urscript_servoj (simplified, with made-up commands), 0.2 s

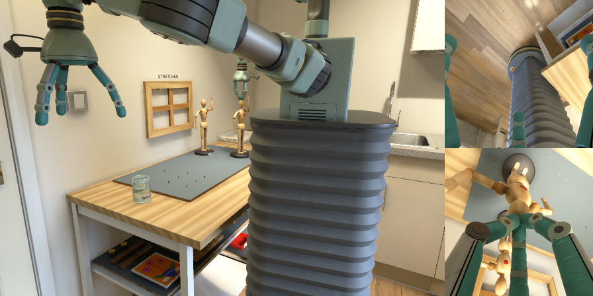R joints 119 69 -115 42 -127 122 34, 418 -702 360, 0 0 -100, 25 97 0, 0, tips 0 -7 147, 7 4 147, -6 4 148. L joints 121 67 -104 88 -127 132 -52, 455 472 406, 0 1 -100, 91 -42 -1, 142, tips 0 82 147, 71 -41 147, -71 -41 147. Torso joints 483. Base. Camera 15 916 475, 30 -92 -24, -95 -31 0
right: servoj([2.0695, 1.1971, -2.0064, 0.7402, -2.2123, 2.1345, 0.5951])
right: rq_move(255)
right: set_thumb([0.000, -0.007, 0.147])
right: set_index([0.007, 0.004, 0.147])
right: set_middle([-0.006, 0.004, 0.148])
left: servoj([2.1090, 1.1653, -1.8235, 1.5358, -2.2171, 2.3029, -0.9101])
left: rq_move(0)
left: set_thumb([0.000, 0.082, 0.147])
left: set_index([0.071, -0.041, 0.147])
left: set_middle([-0.071, -0.041, 0.147])
set_torso([0.483])
set_base([0.000, 0.000, 0.0000])

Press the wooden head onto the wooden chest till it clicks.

right: servoj([2.0276, 1.2072, -1.9867, 0.7474, -2.1880, 2.0971, 0.6195])
right: set_thumb([0.000, -0.001, 0.145])
right: set_index([0.001, 0.001, 0.144])
right: set_middle([0.001, -0.001, 0.144])
left: servoj([2.1081, 1.1624, -1.8231, 1.5351, -2.2169, 2.3029, -0.9082])
set_base([0.000, 0.000, -0.0001])
